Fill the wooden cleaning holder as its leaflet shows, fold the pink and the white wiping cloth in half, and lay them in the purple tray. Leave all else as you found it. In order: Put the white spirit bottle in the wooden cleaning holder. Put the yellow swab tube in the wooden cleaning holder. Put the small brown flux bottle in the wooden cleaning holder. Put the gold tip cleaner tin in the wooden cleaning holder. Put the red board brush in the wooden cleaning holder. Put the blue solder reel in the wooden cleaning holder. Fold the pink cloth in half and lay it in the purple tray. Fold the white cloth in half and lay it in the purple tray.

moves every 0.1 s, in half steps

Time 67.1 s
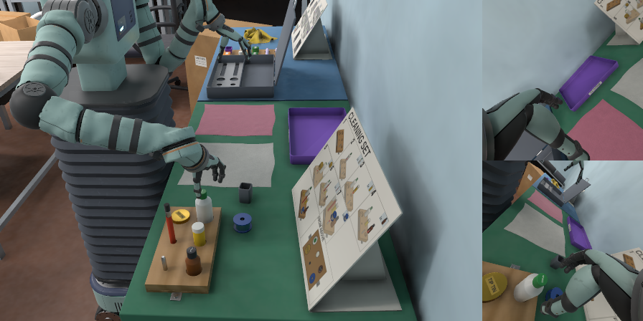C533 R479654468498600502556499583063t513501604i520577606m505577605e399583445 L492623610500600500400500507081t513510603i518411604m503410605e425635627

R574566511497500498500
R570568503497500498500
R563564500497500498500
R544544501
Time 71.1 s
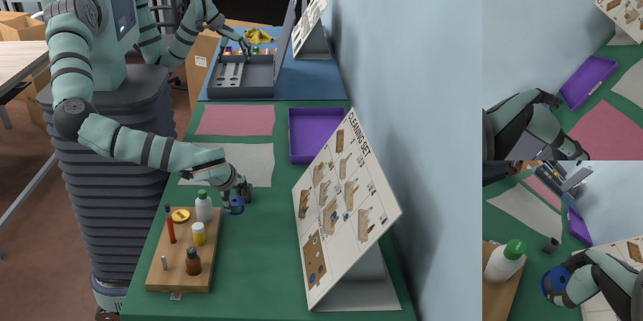C533 R491662461500600499556501583030t513517604i520561605m505560605e414595452 L492623610500600500400500507081t513510603i518411604m503410605e425635627

R433446440
R423470432
R420486427
R420494427500502500500
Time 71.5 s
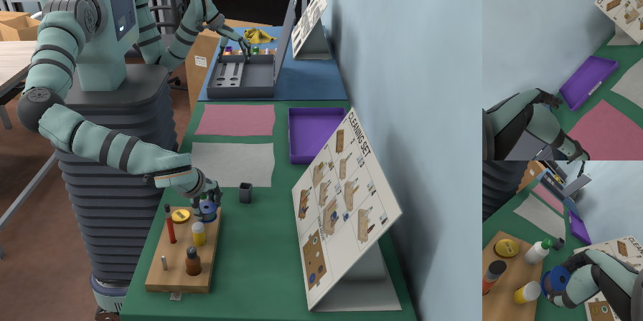C533 R475656446500600500556500583030t513517604i520561605m505560605e401587446 L492623610500600500400500507081t513510603i518411604m503410605e425635627

R420496427
R420498427
R420506430
R430512437
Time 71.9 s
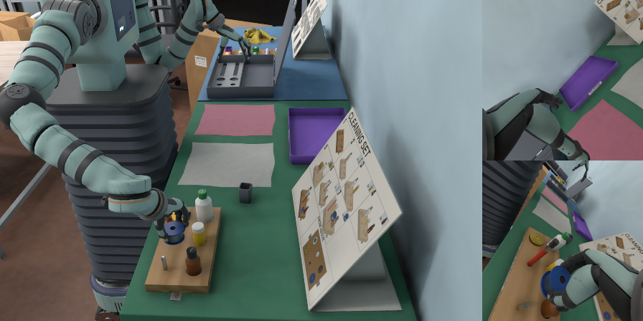C533 R457658430501600500557500582030t513517604i520561605m505560605e392584446 L492623610500600500400500507081t513510603i518411604m503410605e425635627

R454516461
R479518484e501526508
R492514497
R497508500
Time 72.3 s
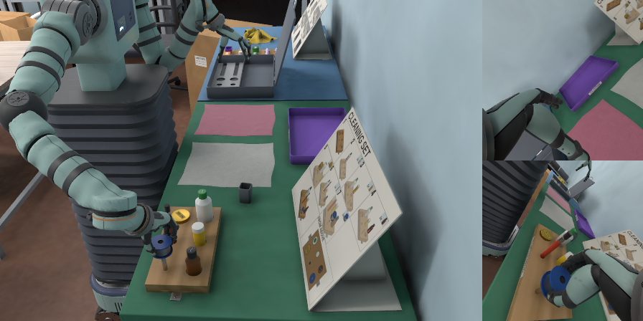C533 R453662426500600500557500582030t513517604i520561605m505560605e391588447 L492623610500600500400500507081t513510603i518411604m503410605e425635627

R497502500
hold
hold
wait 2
R499498502501500498500
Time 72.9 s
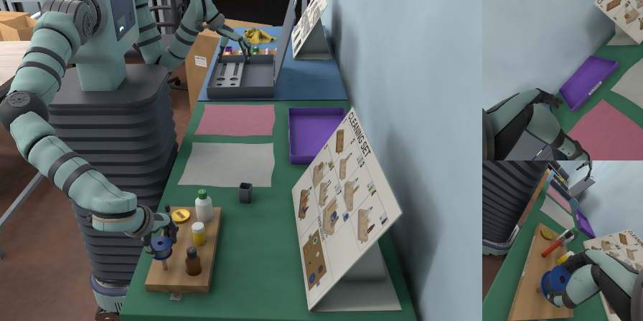C533 R453662426500600500557500582030t513517604i520561605m505560605e391589447 L492623610500600500400500507081t513510603i518411604m503410605e425635627

R499502502502500497500
R499504502504500498500
R499504502504500498500
R499504502502500497500
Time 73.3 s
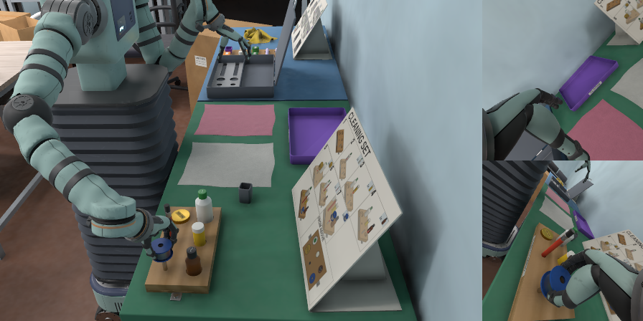C533 R453664426502600502557497582030t513517604i520561605m505560605e392591448 L492623610500600500400500507081t513510603i518411604m503410605e425635627

R499506502
R498506503
R498506503
R497506500t499512497i500492498
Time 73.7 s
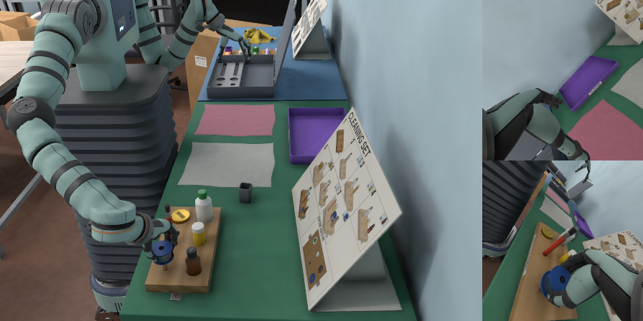C533 R453666426503600503557496582030t513517604i520561605m505560605e393593449 L492623610500600500400500507081t513510603i518411604m503410605e425635627

R497506500
R499506502
R499506504
R499506504
